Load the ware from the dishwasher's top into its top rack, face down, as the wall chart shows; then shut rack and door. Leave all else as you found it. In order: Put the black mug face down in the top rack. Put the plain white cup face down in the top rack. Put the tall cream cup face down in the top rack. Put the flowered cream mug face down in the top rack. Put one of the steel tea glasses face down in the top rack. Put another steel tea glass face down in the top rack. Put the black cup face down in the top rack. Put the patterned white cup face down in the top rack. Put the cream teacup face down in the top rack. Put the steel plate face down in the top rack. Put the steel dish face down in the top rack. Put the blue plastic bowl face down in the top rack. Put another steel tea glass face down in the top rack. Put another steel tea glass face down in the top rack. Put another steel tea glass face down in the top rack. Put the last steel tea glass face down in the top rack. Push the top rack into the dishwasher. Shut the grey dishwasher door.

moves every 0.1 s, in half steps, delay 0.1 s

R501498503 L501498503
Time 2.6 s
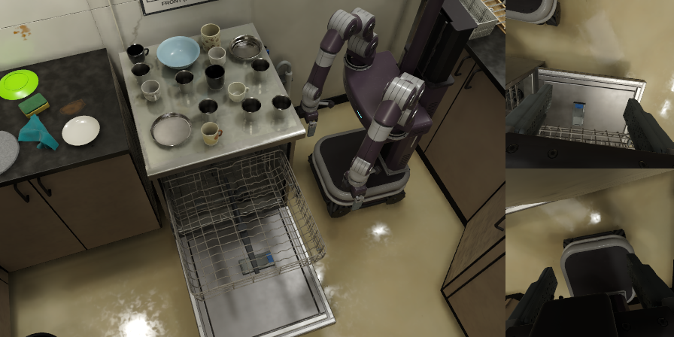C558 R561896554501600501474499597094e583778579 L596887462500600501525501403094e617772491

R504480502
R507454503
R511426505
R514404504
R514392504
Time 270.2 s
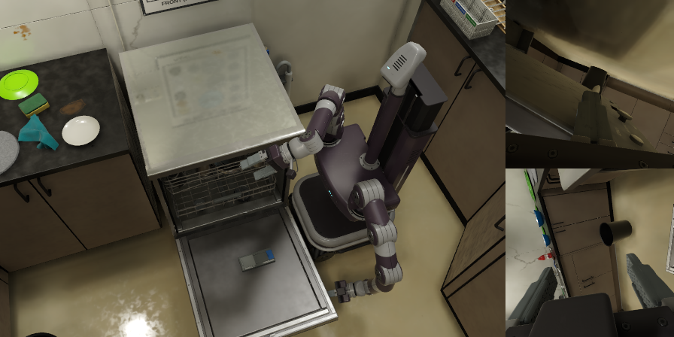C558 R497825452413545481543589515094e573816525 L576999399405531493514520403000e633926399

L498384508507520524500
L497382514507522524500
L496384520505522523500
L494382524506524522500
L493384530505524521500
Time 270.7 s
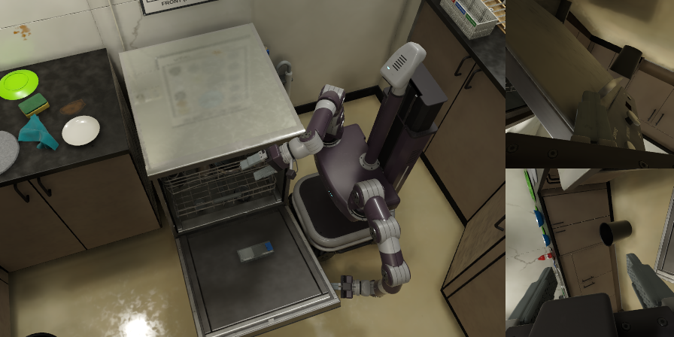C558 R497825451413545481543589515094e573816525 L575981403401512511492525404000e635908392

L492388536505526521500
L491386543506526519500
L490386547504526518500
L489390549503526520500
L488394555501526519500
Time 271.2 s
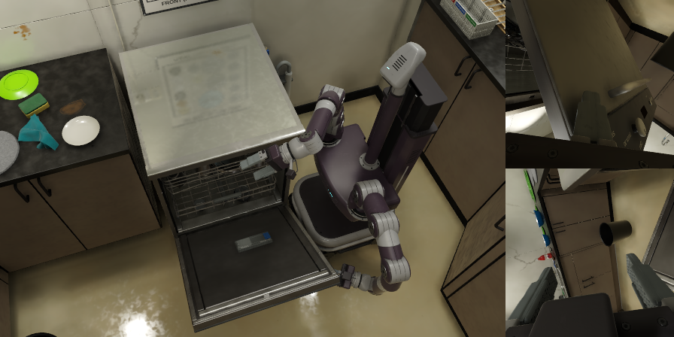C558 R497825452413545481543589515094e573816525 L571954414406498533467525409000e629889389

L488398560501526519500
L485400565502526517500
L485404569500526516500
L482406575498528517500
Re501500498 L481410581498528517500e433440514
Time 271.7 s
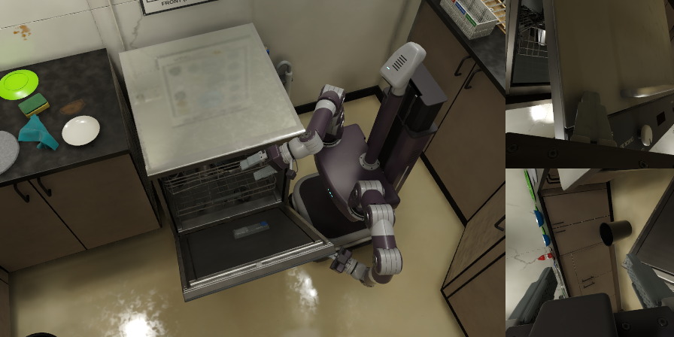C558 R497825451413545481543589515094e574816525 L566930430416489553445519418000e617871390

L480416583496526516500
L479420584496526516500
L477426588494526515500
L475430591492526514500
L476436594491526516500
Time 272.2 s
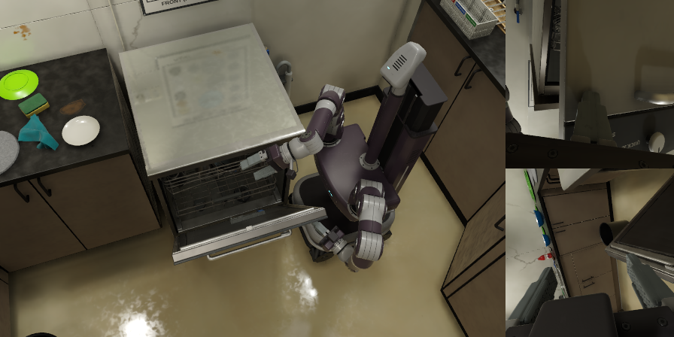C558 R497825451413545481543589515094e574816525 L559911451432485572427506432000e599855398

L476442594490524515500
Re499500497 L475448596490524515500e432448593
L473454599487526516500e438448605
L473460599486526517500e448452608
L472466598484524516500e459454610
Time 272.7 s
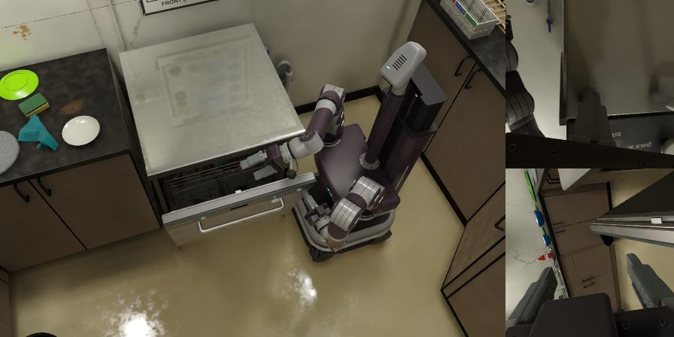C558 R497825452413545481543589515094e574815525 L551898476452487587414489451000e579839419

L473472597484524516500e469460604
L475478589486522517500e477468588
L480486571487518516500e485478569
L485490553491512513500e494484549
L490494540493510510500e497488535
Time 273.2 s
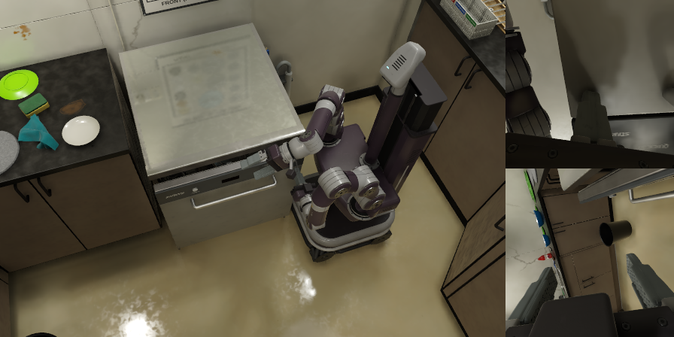C558 R497825452413545481543589515094e573816524 L544892498471493595409471470000e571830444

L490494531493508508500e496490528
L491496529494508506500e497492523
L492496527494506506500e498494521
L494498524496506507500e499496518
L498496517497504505500e500496513
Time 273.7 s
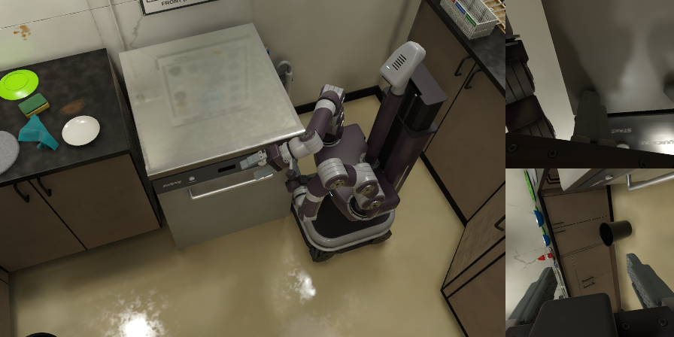C558 R497825452413545481543589515094e573816525 L542891506479496598409464479000e569828452

L504498497e504498497
L513500475499502502540e507498479
L524500447500502500540e514500458
L530500428500500500540e521500445
L530502423500500500540e522502442
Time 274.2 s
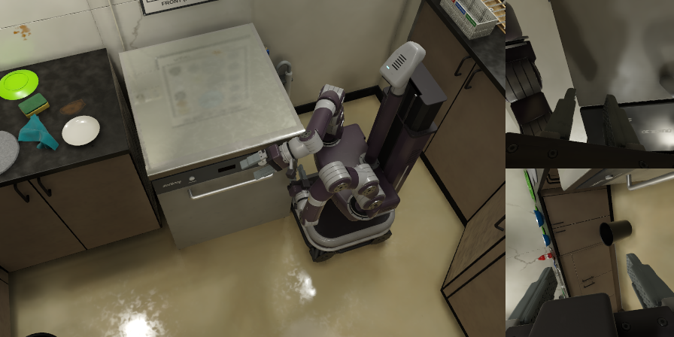C558 R497825452413545480543589515094e573816525 L545891498480497598409462480046e571828448

L530502428500500500540e522504446
L525500441500502500518e518504458
L519500460e513504471
L510500481e506502485
Le503500495
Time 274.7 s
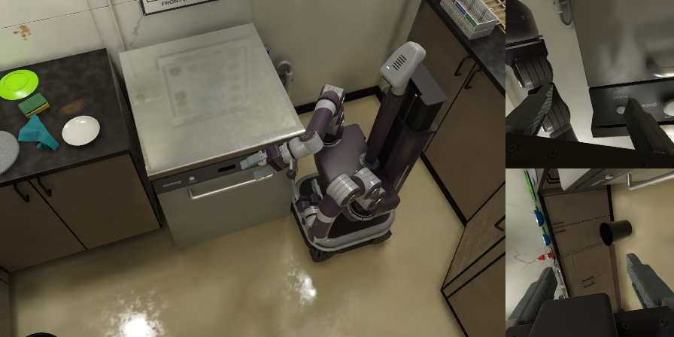C558 R497825452413545480543589515094e573816525 L551892483480497598409462480094e577828436

hold
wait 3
R504496502
hold
hold
hold
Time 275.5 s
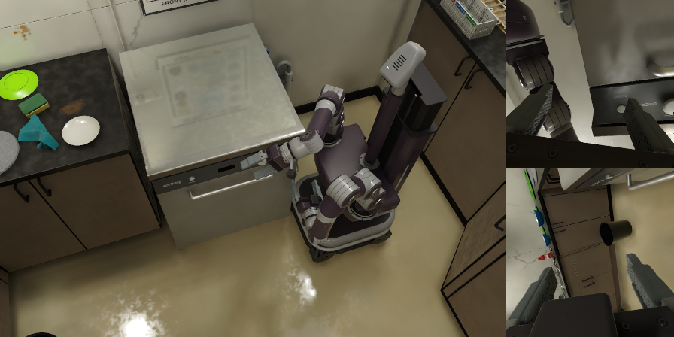C558 R498825452413545480543589515094e574816524 L551892482480497598409462481094e577829435

hold
hold
hold
hold
hold
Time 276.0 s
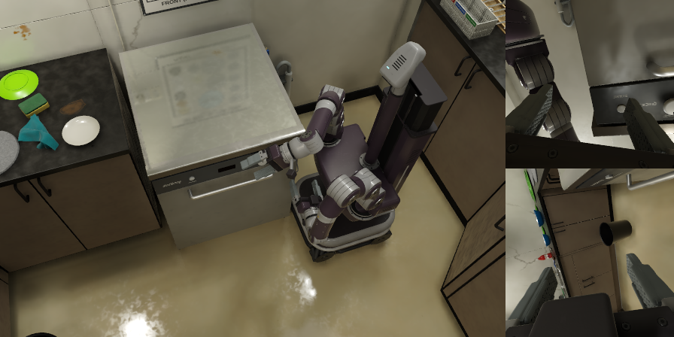C558 R498825452413545480543589515094e573816524 L551892482480497598409462481094e577829435

hold
hold
hold
hold
hold
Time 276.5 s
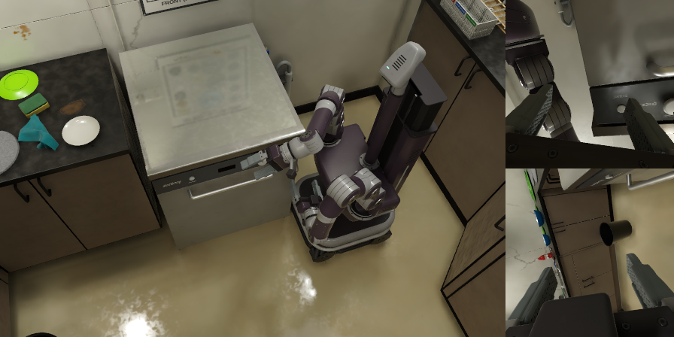C558 R498825452413545480543589515094e573816524 L551892482480497598409462481094e577829435

done
